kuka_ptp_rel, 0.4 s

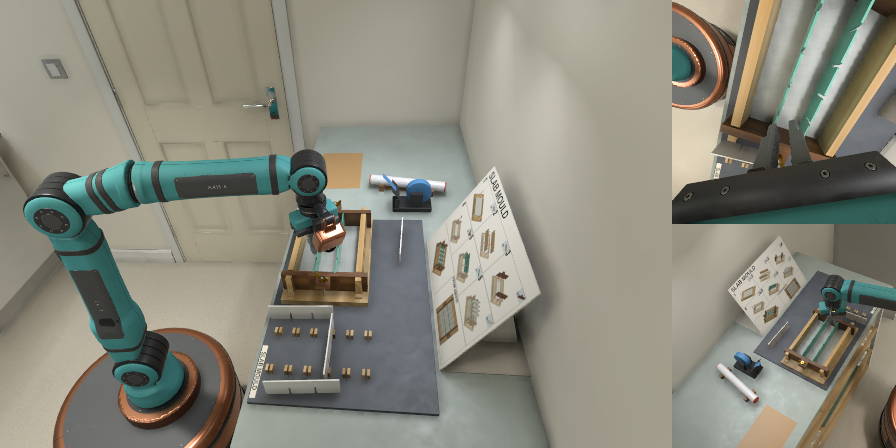R joints 6 -1 94 0 87 67, 649 -65 126, 0 0 -100, 96 29 0, 15. Camera 593 -861 845, 10 77 -63, 98 -19 -7

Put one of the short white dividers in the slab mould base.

PTP_REL {A1 3.83, A2 0.06, A3 -0.05, A4 0.30, A5 0.45, A6 -20.43}
